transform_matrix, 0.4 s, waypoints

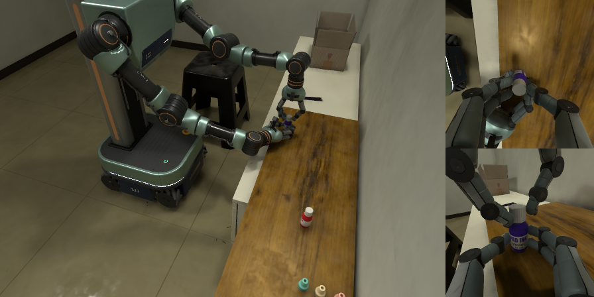R 654 67 456, 42 89 -21, 91 -42 0, 23, tips 0 -21 145, 12 19 146, -12 19 146. L 657 72 506, 0 0 -100, 100 0 0, 23, tips 0 21 146, 12 -20 147, -12 -20 147. Camera 734 -951 1240, -25 69 -68, 94 34 0
right matrix: 0.086 0.906 0.415 0.654 0.192 -0.424 0.885 0.067 0.978 0.003 -0.210 0.456; gripper: 0.023; thumb: 0.000 -0.021 0.145; index: 0.012 0.019 0.146; middle: -0.012 0.019 0.146
left matrix: -0.004 1.000 0.003 0.657 1.000 0.004 -0.001 0.072 -0.001 0.003 -1.000 0.506; gripper: 0.023; thumb: 0.000 0.021 0.146; index: 0.012 -0.020 0.147; middle: -0.012 -0.020 0.147

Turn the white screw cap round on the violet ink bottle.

right matrix: 0.090 0.906 0.414 0.653 0.195 -0.424 0.884 0.067 0.977 0.001 -0.215 0.453; gripper: 0.008; thumb: 0.000 0.008 0.131; index: 0.012 -0.005 0.136; middle: -0.012 -0.005 0.136
left matrix: -0.004 1.000 0.003 0.657 1.000 0.004 -0.002 0.072 -0.002 0.003 -1.000 0.506; gripper: 0.010; thumb: 0.000 0.014 0.146; index: 0.012 -0.013 0.146; middle: -0.012 -0.013 0.146
